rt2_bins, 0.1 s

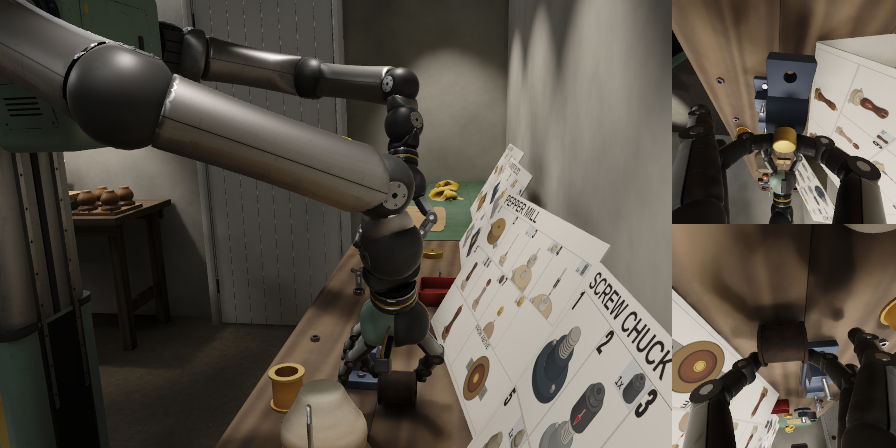R 605 -138 58, -2 43 -90, -100 0 3, 47, tips 0 -33 145, 23 78 145, 0 31 146, -23 79 144. L 591 135 183, 0 -42 -91, 100 -1 0, 16, tips 0 18 129, 23 -87 141, 0 -16 131, -23 -77 146. Base. Camera 676 -868 435, -20 96 -21, 98 19 -4

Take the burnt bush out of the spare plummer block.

0 128 128 127 128 128 128 191 128 128 128 128 128 128 128 128 128 128 128 128 128 128 128 128 128 128 252 128 128 128 128 128 128 128 128 128 128 128 128 128 128 128
